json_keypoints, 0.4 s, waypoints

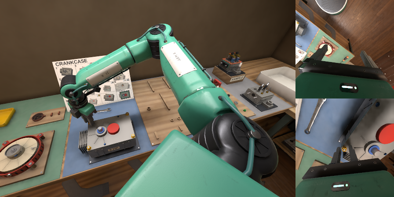R 574 -164 96, 0 0 -100, -97 -23 0, 26. L 465 317 428, 0 0 -100, 0 100 0, 110. Base. Head -49 42. Camera 110 -62 597, 49 -56 -68, -75 -66 0
{"right": {"points": [574.7, -163.1, 215.9, 596.8, -158.4, 95.8, 551.7, -168.9, 96.0]}, "left": {"points": [465.2, 316.7, 548.2, 464.9, 381.7, 428.1, 465.0, 251.7, 428.2]}, "base": [0.0, 0.0, 0.000], "head": [-0.849, 0.739]}

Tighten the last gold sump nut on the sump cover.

{"right": {"points": [559.2, -170.4, 280.8, 583.4, -165.1, 160.7, 534.3, -176.6, 160.9]}, "left": {"points": [464.9, 316.5, 548.2, 464.8, 381.5, 428.2, 464.8, 251.5, 428.2]}, "base": [0.1, -0.1, 0.000], "head": [-0.847, 0.739]}
